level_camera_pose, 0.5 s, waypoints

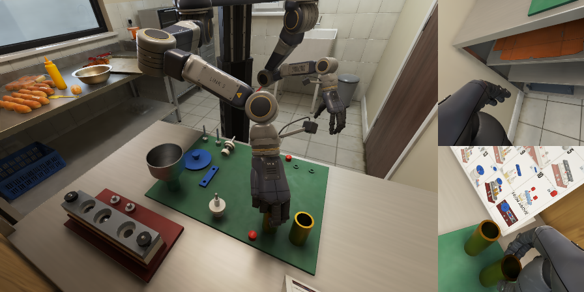R 104 416 270, 0 100 0, 5 0 -100, 32, tips 15 24 124, 24 71 125, 6 71 125, -10 40 60, -21 40 54. L 434 489 734, -2 100 9, -26 -9 96, 96, tips 15 12 123, 21 -106 124, 4 -106 125, -13 -107 122, -28 -104 102. Base. Camera 1321, -3 63 78, 100 6 0
R526604317500600500505500400032t500500500i500500500m500500500r500500500l500500500 L608622434498600509474491596096t500500500i500500500m500500500r500500500l500500500 B500500500

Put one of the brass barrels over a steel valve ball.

R521591317500600500504500400018t501521494i499489498m500490497r500501497l500501497
